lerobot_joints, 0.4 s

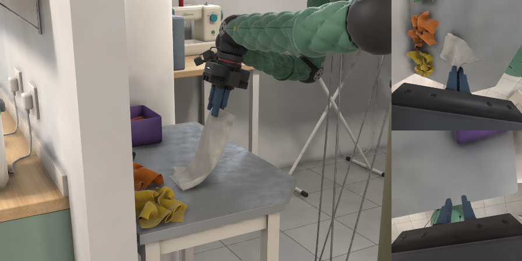R joints -7 26 -20 131 16 -97 23, 505 -203 102, 27 5 -96, 17 -99 0, 24. L joints 63 44 -93 125 46 -85 5, 593 112 177, 27 5 -96, -95 -16 -27, 2. Torso joints 892. Base. Camera 1019 1442 560, -25 -92 -30, -96 27 -2
{"right_j1.pos": -7.5, "right_j2.pos": 26.3, "right_j3.pos": -20.4, "right_j4.pos": 130.7, "right_j5.pos": 16.3, "right_j6.pos": -96.9, "right_j7.pos": 23.0, "right_grip.pos": 21, "left_j1.pos": 63.4, "left_j2.pos": 43.7, "left_j3.pos": -93.4, "left_j4.pos": 125.0, "left_j5.pos": 45.5, "left_j6.pos": -84.8, "left_j7.pos": 4.9, "left_grip.pos": 2, "t1.pos": 891.8, "forward.pos": 0.0, "left.pos": 0.0, "turn_left.pos": 0.0}

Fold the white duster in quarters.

{"right_j1.pos": -7.5, "right_j2.pos": 26.3, "right_j3.pos": -20.4, "right_j4.pos": 130.7, "right_j5.pos": 16.3, "right_j6.pos": -96.8, "right_j7.pos": 22.9, "right_grip.pos": 21, "left_j1.pos": 66.7, "left_j2.pos": 42.6, "left_j3.pos": -90.8, "left_j4.pos": 125.3, "left_j5.pos": 49.3, "left_j6.pos": -87.4, "left_j7.pos": 4.2, "left_grip.pos": 0, "t1.pos": 892.1, "forward.pos": 0.0, "left.pos": 0.0, "turn_left.pos": 0.0}
